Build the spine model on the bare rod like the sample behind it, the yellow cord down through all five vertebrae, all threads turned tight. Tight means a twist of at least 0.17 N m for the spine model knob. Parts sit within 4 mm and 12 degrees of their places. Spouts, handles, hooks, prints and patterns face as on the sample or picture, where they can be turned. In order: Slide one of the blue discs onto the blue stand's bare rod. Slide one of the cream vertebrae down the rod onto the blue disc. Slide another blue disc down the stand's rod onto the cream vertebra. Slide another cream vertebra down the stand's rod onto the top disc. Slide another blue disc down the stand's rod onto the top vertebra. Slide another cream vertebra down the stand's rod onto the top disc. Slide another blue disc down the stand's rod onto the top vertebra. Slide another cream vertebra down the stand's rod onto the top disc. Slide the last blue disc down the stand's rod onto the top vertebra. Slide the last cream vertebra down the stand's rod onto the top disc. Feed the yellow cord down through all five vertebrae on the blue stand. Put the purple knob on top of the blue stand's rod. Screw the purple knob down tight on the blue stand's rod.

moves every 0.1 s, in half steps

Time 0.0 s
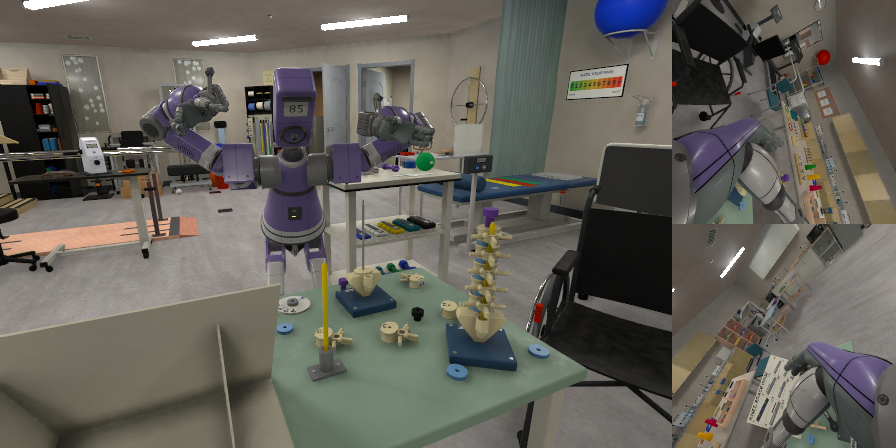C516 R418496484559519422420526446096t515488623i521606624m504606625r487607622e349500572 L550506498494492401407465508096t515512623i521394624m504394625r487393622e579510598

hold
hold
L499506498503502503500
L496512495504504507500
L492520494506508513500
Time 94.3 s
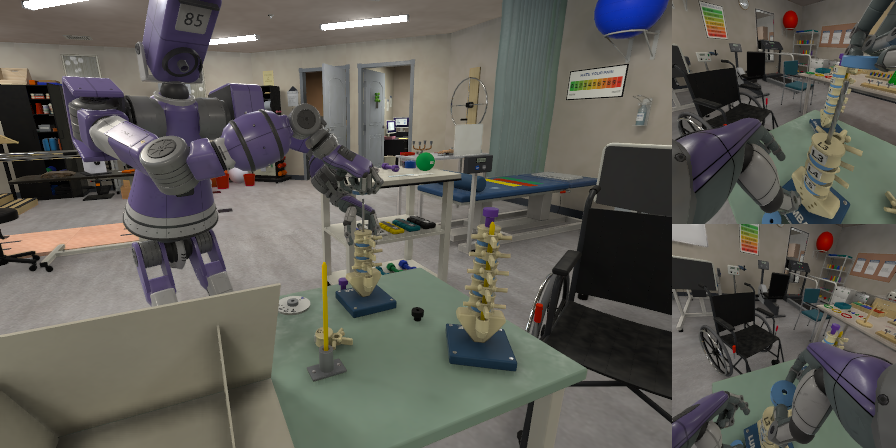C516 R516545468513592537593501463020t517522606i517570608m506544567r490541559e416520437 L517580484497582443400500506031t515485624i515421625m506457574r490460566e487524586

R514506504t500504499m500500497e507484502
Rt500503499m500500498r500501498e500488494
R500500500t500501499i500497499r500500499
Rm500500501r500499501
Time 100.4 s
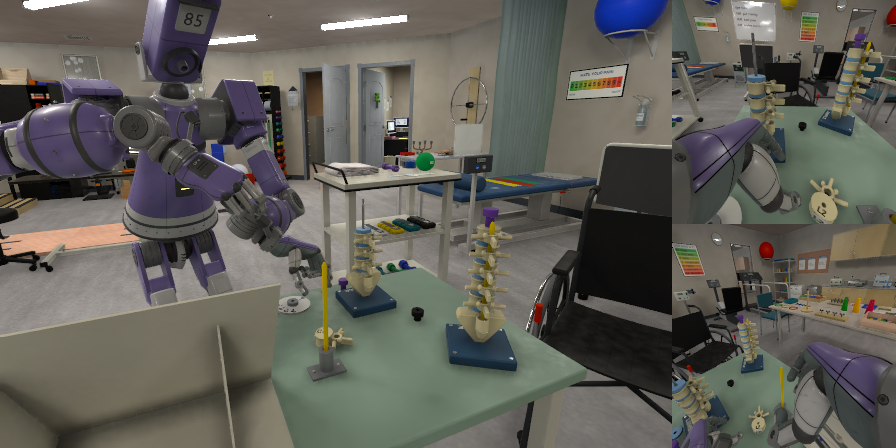C516 R461540410537582543577499436027t516519606i516576608m506544574r490540566e350511402 L487593438535582455421500439031t515485624i515421625m506457574r490460566e459564517

L494544434500476500500
L502538459500484500500
L506524482
L503510495498498501500
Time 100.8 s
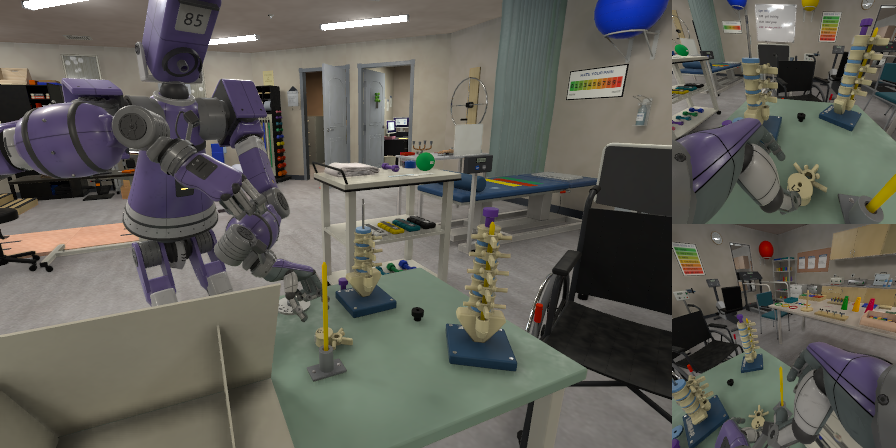C516 R461540410537582544577500436027t516519606i516576608m506544574r490540566e350511402 L487601428541582460429501429031t515485624i515421625m506457574r490460566e452560503

L502504499
L500502500
hold
hold
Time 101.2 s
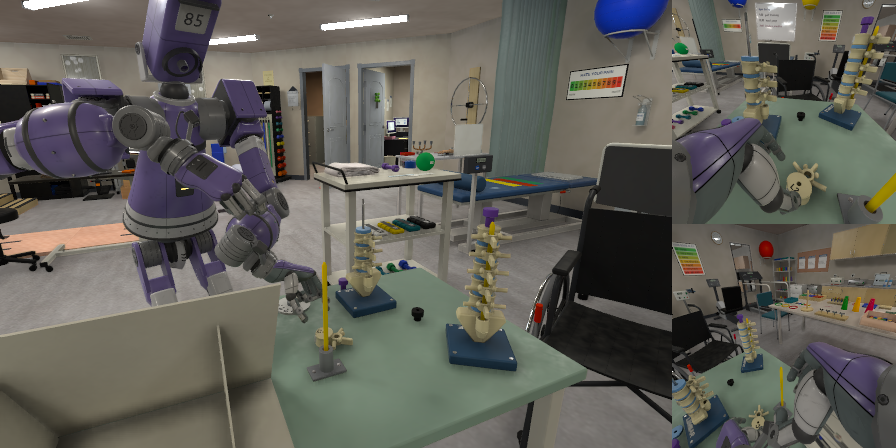C516 R461540410537582544577500436027t516519606i516576608m506544574r490540566e350511402 L487601428541582460429500429031t515485624i515421625m506457574r490460566e451560503

hold
L511514491e508490488
L518526482e515480477
L522536479e511476472
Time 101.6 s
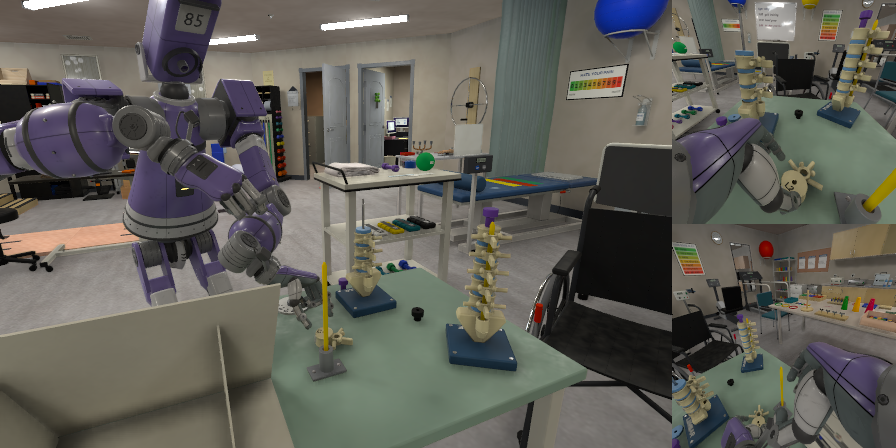C516 R461540410537582544577500436027t516519606i516576608m506544574r490540566e350511402 L489604425541582460429500429031t515485624i515421625m506457574r490460566e453558501

L517540483e505478475
L511536491e500484482
L504528499e499492490
L500516500e499498496
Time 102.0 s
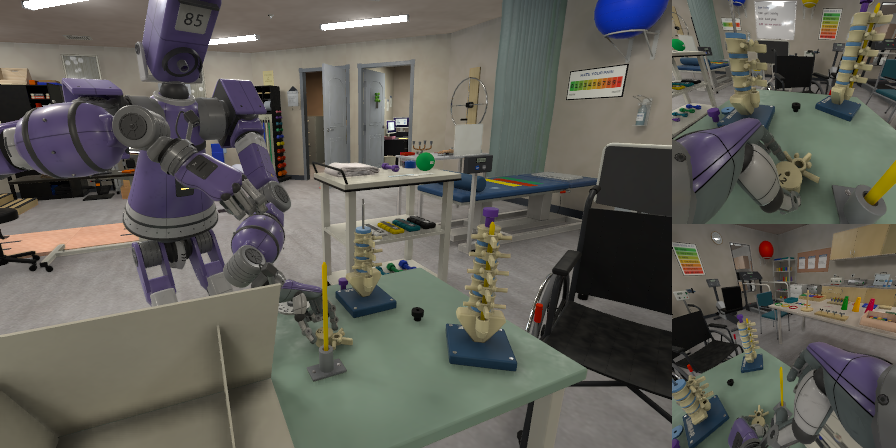C516 R461540410537582544577500436027t516519606i516576608m506544574r490540566e350511402 L491612424541582460429500429031t515485624i515421625m506457574r490460566e453554497

hold
hold
hold
Lt500497500i500503500
Lt500492500i500508500
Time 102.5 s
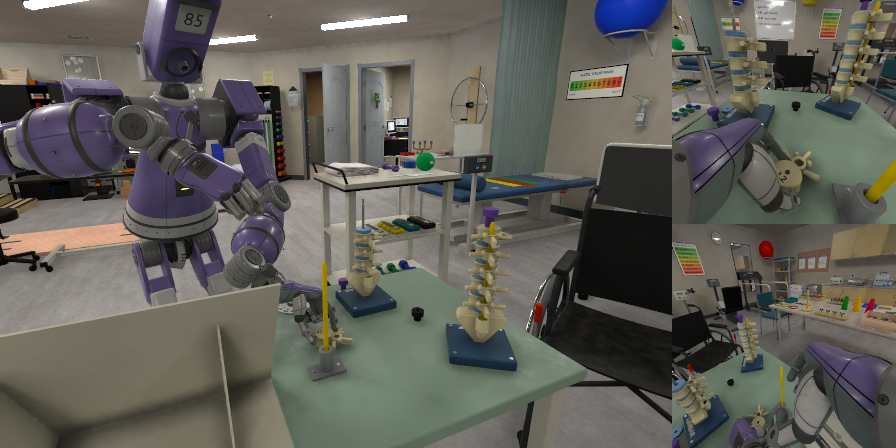C516 R461540410537582544577500436027t516519606i516576608m506544574r490540566e350511402 L491612424541582460429500429029t515484624i515423625m506457574r490460566e453555497

Lt500488500i500512500
Lt500499500i500502500
Lt501496499i501505499m500500499r500500499
Lt500493498i501507498m500500497r500500497
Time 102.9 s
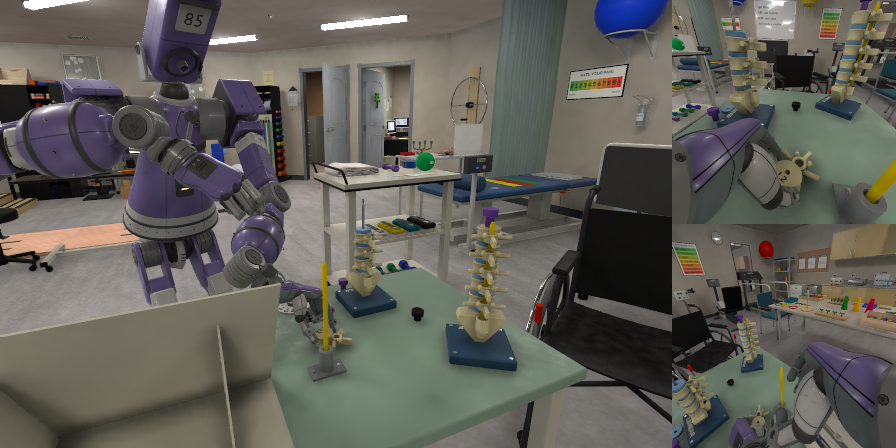C516 R461540410537582544577500436027t516519606i516576608m506544574r490540566e350511402 L491612424541582460429500429023t515480624i515427626m506457573r490460566e453555497

hold
L500500500t501491499i501508499m500500497r500500497
Lt501492499m500500497r500500497
Lm500500497
Lm500500497r500500497
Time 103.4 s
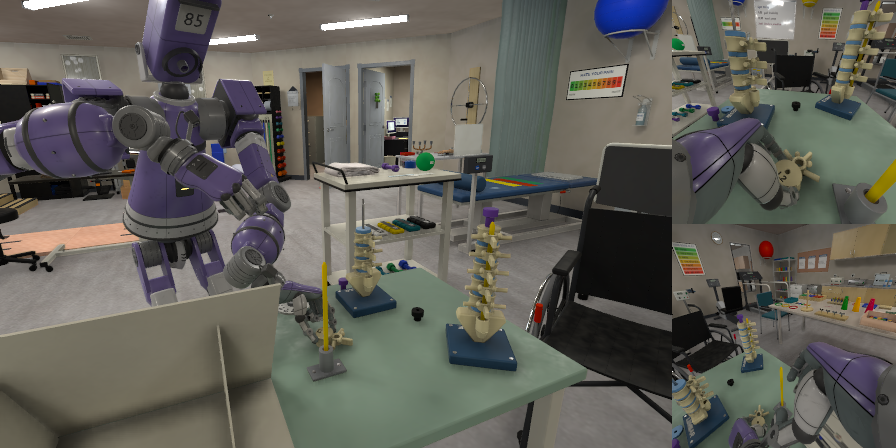C516 R461540410537582544577500436027t516519606i516576608m506544574r490540566e350511402 L491612424541582460429500429022t515479624i515427626m506457569r490460561e453555497

L500498500
L500482500m500500497r500499497
L501462502e525494510
L505434506500510500500
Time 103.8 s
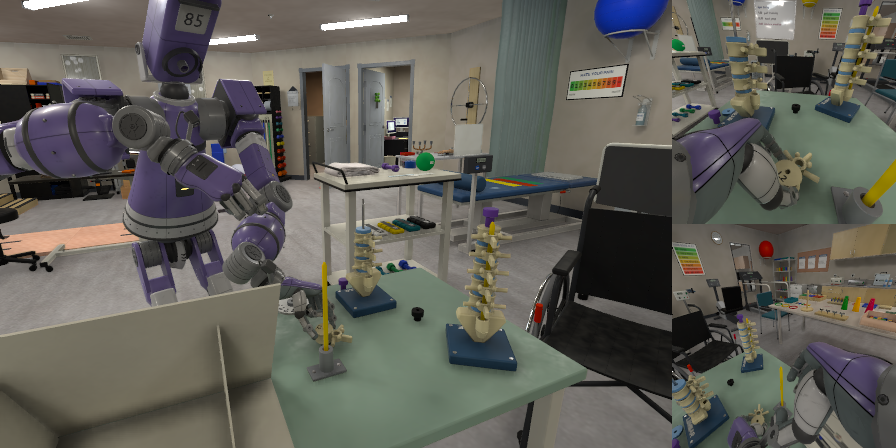C516 R461540410537582544577500436027t516519606i516576608m506544574r490540566e350511402 L491608424540582459429500429022t515479624i515427626m506457565r490459558e455554498

L510414515500522500500m500499498r500499499
L516402525500528500500
L521402534500530500500e576490567
L525402542500532500500e577480569
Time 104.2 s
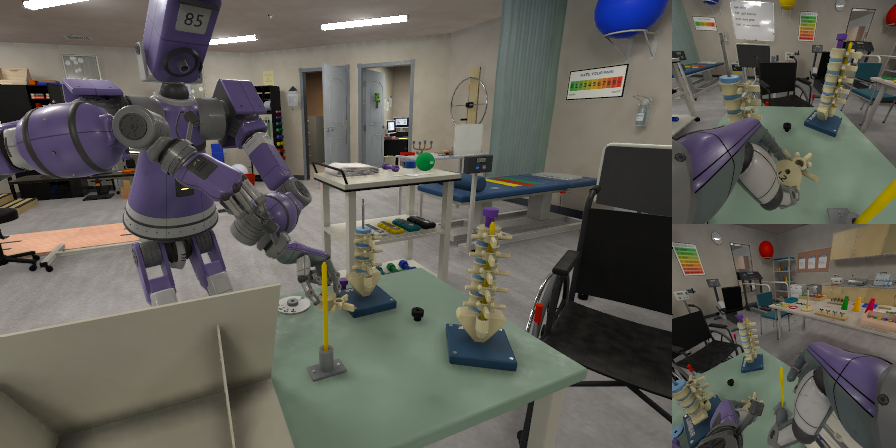C516 R461540410537582544577500436027t516519606i516576608m506544574r490540566e350511402 L494589428532582453418500443023t515479624i515427626m506456564r490458557e469554510

L528402545500532500500e572474570
L529402546500532500500e567468569
L529406546500530500500e561464569
L530406548500530500500e557460570
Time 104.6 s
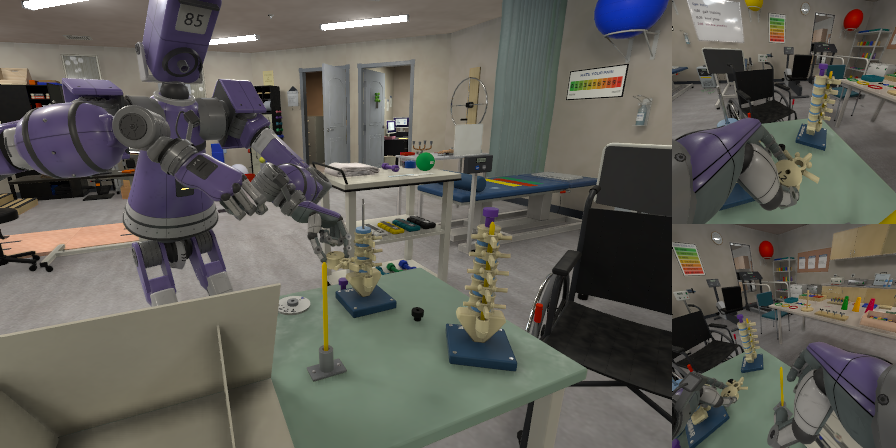C516 R461540410537582544577500436027t516519606i516576608m506544574r490540566e350511402 L499569438521582447407500463023t515479624i515427626m506456564r490458557e483548524

L533406551500532500500e554454575
L534410555500532500500e549450579
L535414557500530500500e543446584
L536418561500530500500
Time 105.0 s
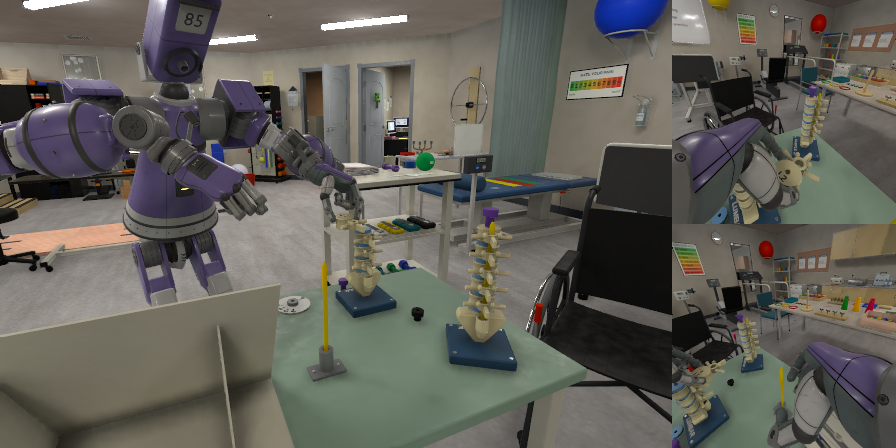C516 R461540410537582544577500436027t516519606i516576608m506544574r490540566e350511402 L505551449509582444401500485023t515479624i515427626m506456564r490458557e494538541

L540422566500532500500
L545442575500530500500
L545462575500528500500
L536488561498522501500
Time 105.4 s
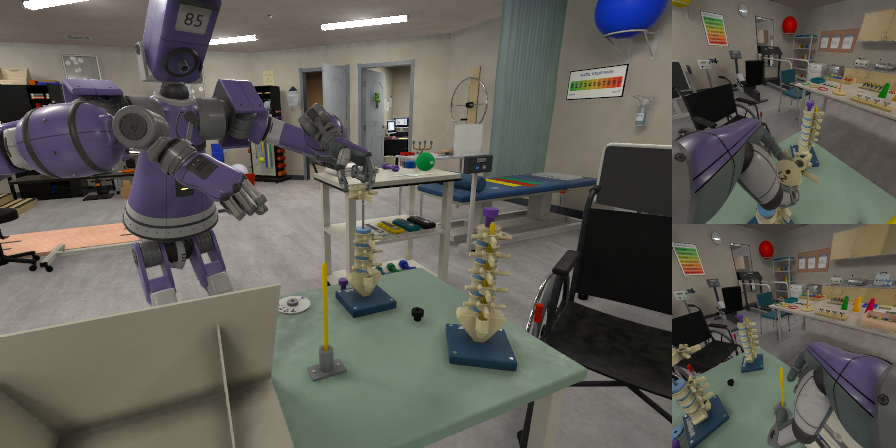C516 R461540410537582544577500436027t516519606i516576608m506544574r490540566e350511402 L514538463497582443400500506023t515479624i515427626m506456564r490458557e497525563

L525504545498516501500
L513510521
L505504506500502500500
hold
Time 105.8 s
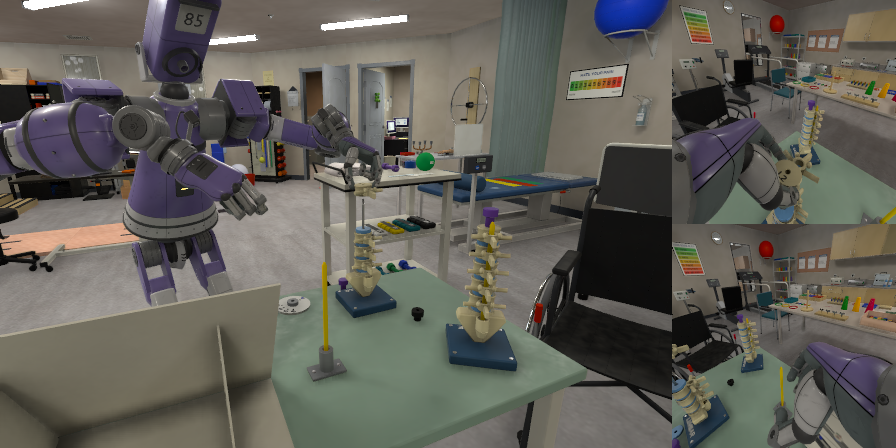C516 R461540410537582544577500436027t516519606i516576608m506544574r490540566e350511402 L517539469492582443401500514023t515479624i515427626m506456564r490458557e495520574

hold
hold
L498504501500496500500
L498508501500494500500
L500512500500494500500
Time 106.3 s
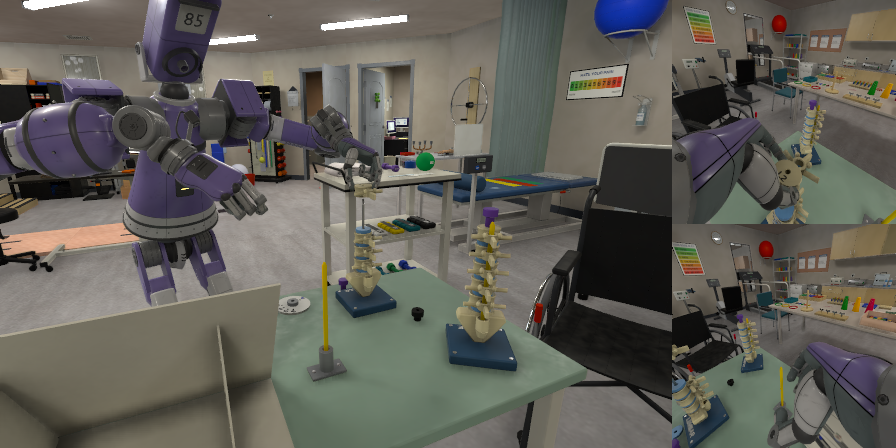C516 R461540410537582544577500436027t516519606i516576608m506544574r490540566e350511402 L517540469493582443401500512023t515479624i515427626m506456564r490458557e495520573

L500516500
L500522500e498500504
L498528501t502492499r500499500
L500544500
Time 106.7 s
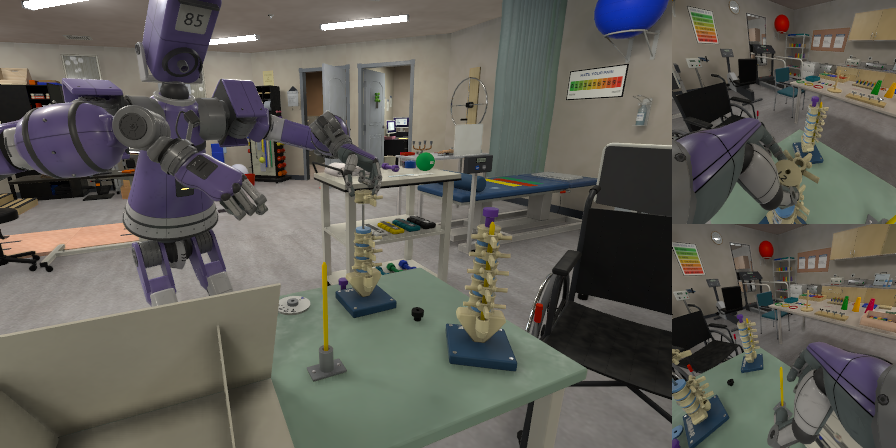C516 R461540410537582544577500436027t516519606i516576608m506544574r490540566e350511402 L517544469494582443401500510023t515479624i515427626m506456564r490458557e495521574

L500562500
L500566500
L498560501
L500544500
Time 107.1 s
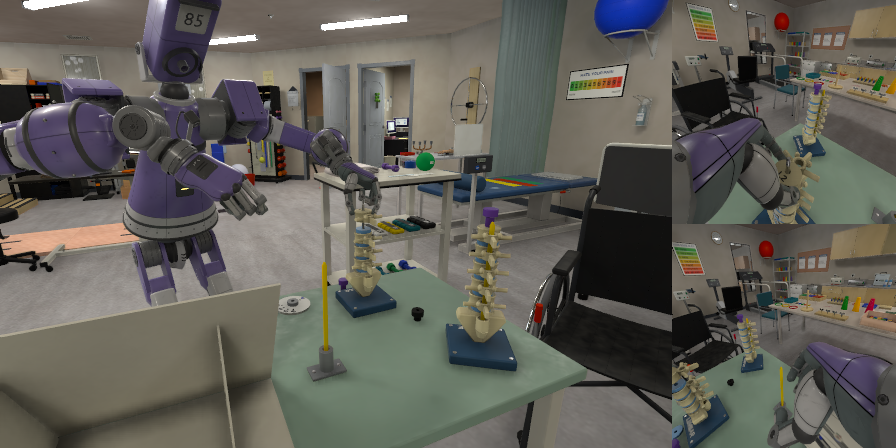C516 R461540410537582544577500436027t516519606i516576608m506544574r490540566e350511402 L517557469494582443401500510023t516479624i515427626m506456564r490457557e493525575

L500528500
L500512500
hold
L500500500
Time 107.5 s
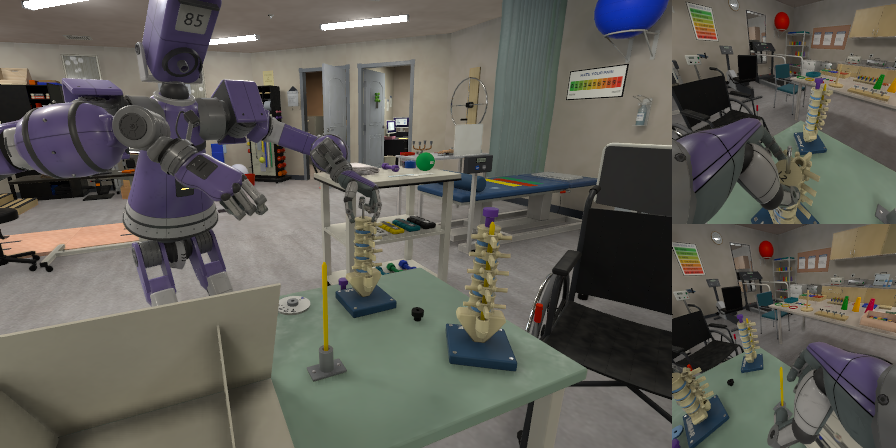C516 R461540410537582544577500436027t516519606i516576608m506544574r490540566e350511402 L517560469494582443401500510023t516479624i515427626m506456564r490457557e492526575

hold
Lt500494499i500507499
Lt500498500i500502500
Lt500501500i500499500
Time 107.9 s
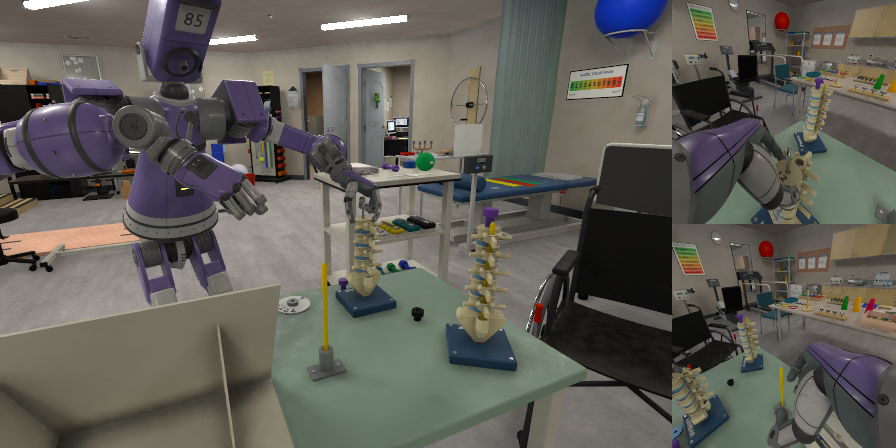C516 R461540410537582544577500436027t516519606i516576608m506544574r490540566e350511402 L517560469494582443401500510024t516480624i515426626m506456564r490457557e492526575

Lt500501500i500499500
Lt500502500i500498500
Lt500502500i500498500
Lt500503500i500497500
Lm500501503r500501503
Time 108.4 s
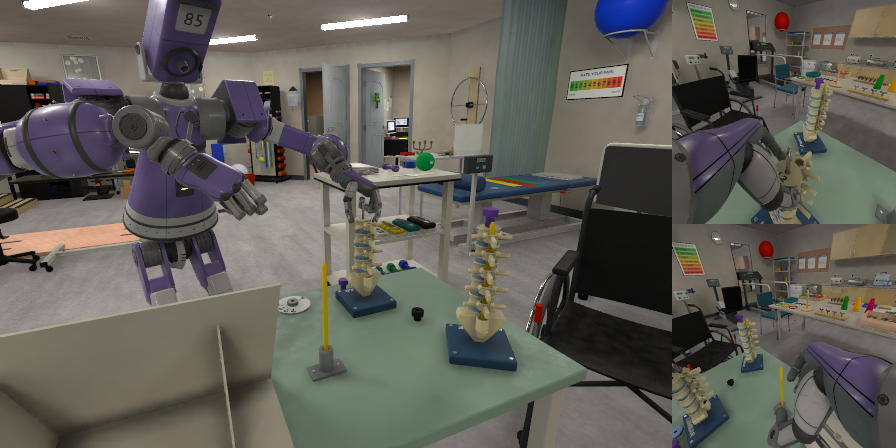C516 R461540410537582544577500436027t516519606i516576608m506544574r490540566e350511402 L517560469494582443401500510028t516483624i515423626m506456564r490457557e492526575

Lm500500506r500501505
Lm500501507r500501505
Lm500500506r500501505
Lt499500500m500500505r500502504
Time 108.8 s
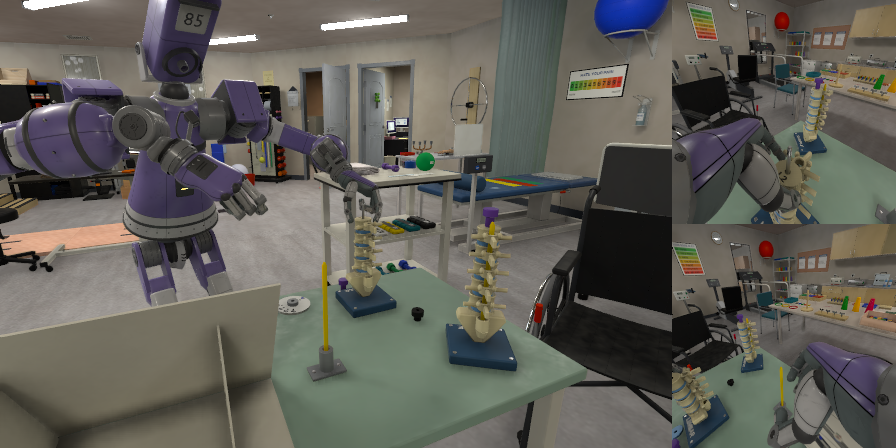C516 R461540410537582544577500436027t516519606i516576608m506544574r490540566e350511402 L517560469494582443401500510029t516484624i515422626m506457571r490459563e492526575

Lr500501503
hold
hold
L501484502
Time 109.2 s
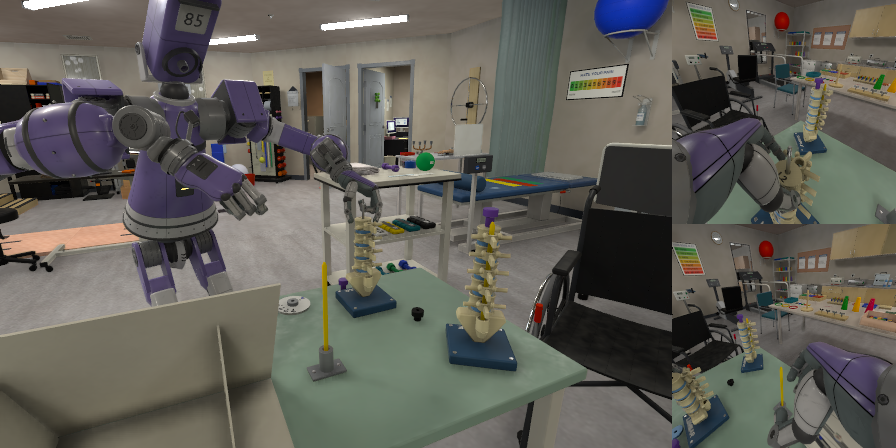C516 R461540410537582544577500436027t516519606i516576608m506544574r490540566e350511402 L517560470494582443401500510030t515484624i515422626m506456574r490460566e492526575

L501466507
L502454527
L505454546
L505462549
